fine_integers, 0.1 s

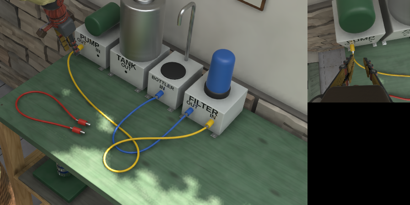R 660 -102 100, 32 -6 -95, -41 -91 -8, 32. Camera -573 -788 1229, 68 20 -71, 34 -94 7
66027,-10241,9981,-30099,6769,-5123,3241

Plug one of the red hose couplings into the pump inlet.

61341,-12511,10662,-29028,9946,-5248,3241
